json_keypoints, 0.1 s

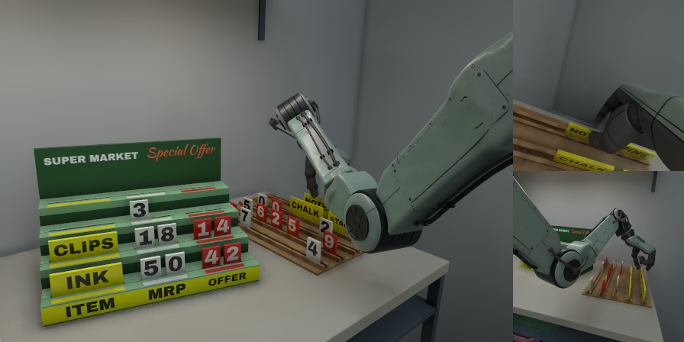R 729 -115 82, 17 -4 -99, 17 -98 7, 10, tips 20 36 148, 21 77 150, 8 52 90, -14 48 80. Base. Camera -169 424 416, 90 -35 -27, -36 -93 3
{"arm": {"points": [708.5, -110.4, 200.0, 726.0, -100.7, 80.7, 731.1, -129.8, 82.8], "thumb": [19.8, 36.0, 148.3], "index": [21.1, 77.2, 150.1], "middle": [8.3, 52.3, 89.6], "ring": [-13.8, 47.9, 79.6]}, "base": [0.0, 0.0, 0.000]}

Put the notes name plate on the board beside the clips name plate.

{"arm": {"points": [708.5, -110.5, 196.8, 726.2, -101.6, 77.6, 731.1, -128.9, 79.6], "thumb": [19.8, 38.0, 148.3], "index": [21.1, 74.7, 150.1], "middle": [8.3, 52.3, 89.7], "ring": [-13.8, 48.6, 78.9]}, "base": [-0.1, 0.0, 0.000]}
